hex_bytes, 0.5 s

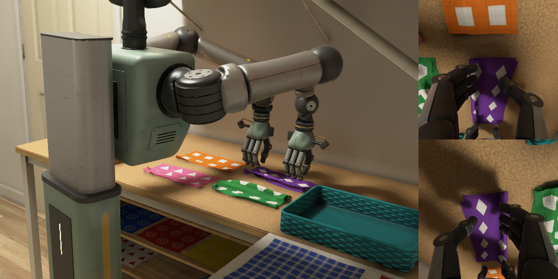R 317 543 1492, -2 100 -1, -69 -2 -72, 40, tips 0 -29 145, 23 28 147, 0 28 147, -23 28 147. L 189 543 1608, -2 100 -1, 69 2 72, 39, tips 0 29 145, 23 -28 147, 0 -27 146, -23 -27 146. Base. Camera 1373, 1 28 96, 100 -3 0

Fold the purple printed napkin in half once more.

7F87649377CE80782BAF68008008008008008008008008008008008008088B894282B7F981EB04800800800800800800800800800800800800800800800
